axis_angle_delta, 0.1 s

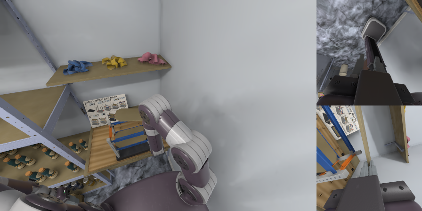R 468 -103 411, 98 -3 -19, 18 -22 96, 5. L 186 362 273, -20 -28 -94, 36 -91 19, 31. Base. Camera 20 -25 983, 69 -23 -69, -32 -95 0

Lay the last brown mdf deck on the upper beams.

right position: -0.3 4.5 -2.1; rotation: -0.81 -0.55 0.20 10.2; gripper: 0.0
left position: 0.0 0.0 0.0; rotation: -0.83 -0.52 0.19 0.1
base: 0.0 0.0 0.0
